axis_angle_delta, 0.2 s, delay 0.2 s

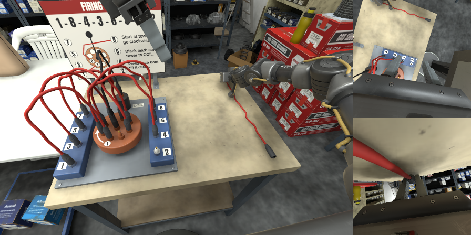R 820 -409 16, 83 -5 -56, 6 100 0, 18. L 435 -40 380, 2 -40 -91, -100 -6 0, 56. Base. Head -10 48. Camera 128 -15 512, 66 -12 -74, -18 -98 0

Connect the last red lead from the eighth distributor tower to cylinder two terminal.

right position: -2.5 0.5 10.1; rotation: 0.20 0.57 -0.80 4.2; gripper: 0.0
left position: 0.0 0.0 0.0
base: 0.0 0.0 0.0
